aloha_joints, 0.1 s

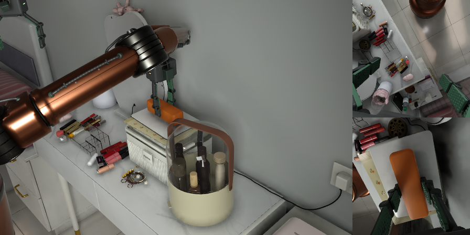R joints 100 81 -117 63 -59 73 -49, 603 -547 237, 0 0 -100, 67 -74 0, 49. L joints 123 22 -85 55 120 -98 59, 643 -63 469, 0 0 -100, 0 100 0, 138. Torso joints 398. Camera -623 -692 929, 86 7 -51, 5 -100 -6
[2.142, 0.393, -1.479, 0.962, 2.101, -1.710, 1.029, 1.00, 1.738, 1.406, -2.044, 1.105, -1.038, 1.282, -0.860, 0.35, 0.398]

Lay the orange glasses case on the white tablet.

[2.142, 0.393, -1.479, 0.962, 2.101, -1.710, 1.029, 1.00, 1.716, 1.402, -2.042, 1.110, -1.036, 1.258, -0.858, 0.29, 0.399]
